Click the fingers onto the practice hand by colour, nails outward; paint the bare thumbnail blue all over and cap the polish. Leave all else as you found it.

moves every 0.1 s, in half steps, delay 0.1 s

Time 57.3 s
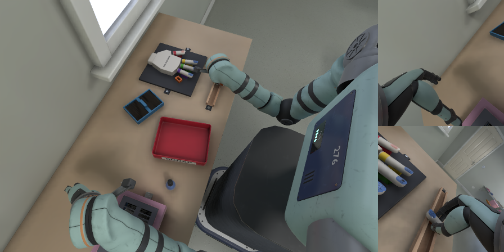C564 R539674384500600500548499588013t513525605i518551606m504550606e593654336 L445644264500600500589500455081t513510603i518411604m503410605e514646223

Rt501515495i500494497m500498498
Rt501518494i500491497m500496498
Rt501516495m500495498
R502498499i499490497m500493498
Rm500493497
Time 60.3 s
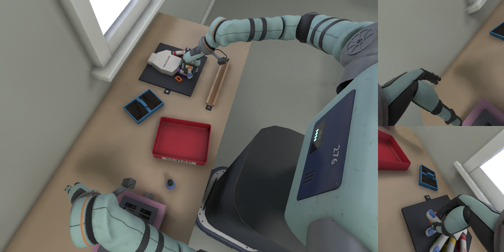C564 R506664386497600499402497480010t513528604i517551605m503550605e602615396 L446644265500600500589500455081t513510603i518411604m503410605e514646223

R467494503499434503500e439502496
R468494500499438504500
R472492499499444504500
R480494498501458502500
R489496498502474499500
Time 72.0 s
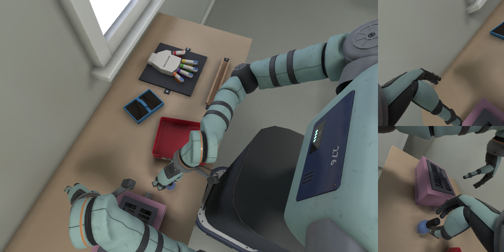C564 R492664278500600500409500458029t513519605i520560605m505560605e550630351 L445644264500600500589500455081t513510603i518411604m503410605e514646223

R503512501
hold
hold
hold
R503498501t500506500i500494500m500495500
hold
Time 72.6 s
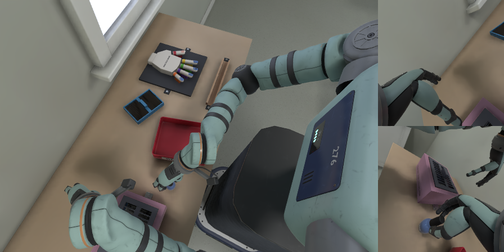C564 R492666278500600500409500458027t513519605i520559606m505559605e551631351 L445644264500600500589500455081t513510603i518411604m503410605e514646223

Ri500494500m500495500
Rt500505500i500494500m500495500
Rt500505500i500494500m500495500
Ri500494500m500495500
Rt500500499i500497500m500495500
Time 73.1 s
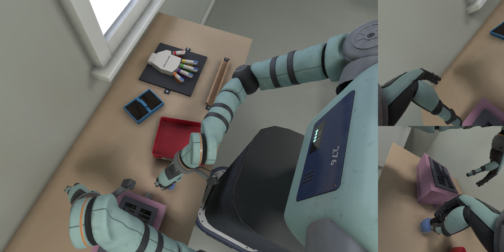C564 R493666278500600500409500458013t513526605i520550606m505552605e551631351 L445644264500600500589500455081t513510603i518411604m503410605e514646223

Rt500502499m500499500
Rt501509497i499496498m500498498
Rt501515496i499493498m500496498
Rt501516495i499493497m500495497
Rt501514496
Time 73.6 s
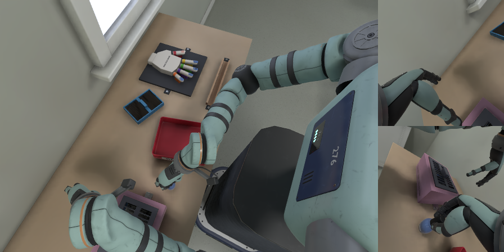C564 R492666278500600500409500458010t513528604i520549606m506551605e551631351 L445644264500600500589500455081t513510603i518411604m503410605e514646223

Ri498492497m499494497
hold
hold
hold
hold
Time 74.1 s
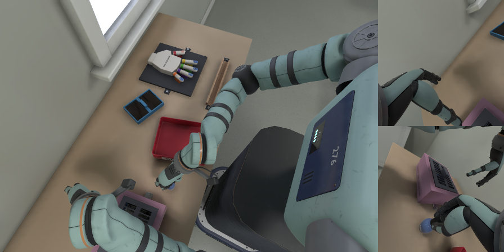C564 R492666278500600500409500458010t512528604i520549606m505551605e551631351 L445644264500600500589500455081t513510603i518411604m503410605e514646223

R503488501 Lt500495501i500505501m500505500
R503476503 Lt500490501i500510501m500511500
R502462506t502514495 Lt500489501i500512501m500512500
R505450513 L505496502t500488500i500511500m500512500
R510448528t502515495 L510496509502500499500t500495500i500502500m500501500
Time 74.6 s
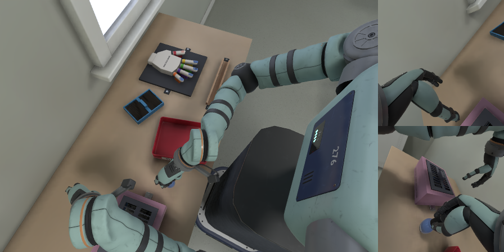C564 R493659279500600500409500458010t512528604i520549606m505551605e550629353 L446644264500600500589500455063t513499605i518423606m503423605e514646223

R515454548i499491497m500493497 L518498521506500498500t501481500i500511500m500506500e501500496
R521468573500502500500 L534498541511500496500t500498500i500502500m500503500e504502492
R526480593 L546500558514500493500t500487499i500508500m500506500e507504495
R527486603 L554500570518500492500t499506500i500498500m500501500e508504499
R529490606 L557500573520498491500e505502496
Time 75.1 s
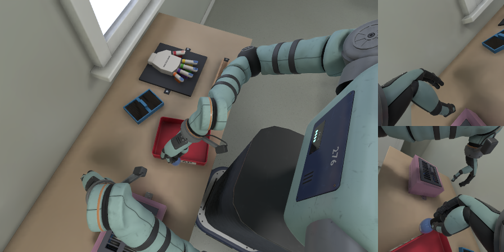C564 R498651300499600500409499459009t512528604i521549606m505551605e558626370 L455645277505599511590500456045t513487605i518431606m504428605e516647223

R529492606502502499500 L560502574520498491500t500507500e510504503
R528492605 L560502574520500491500e508504506
R528494605499502498500 L561500576522500490500e500500500
R528494605 L560502574522500490500e501500504
R527496603 L558502575522500490500e501500508
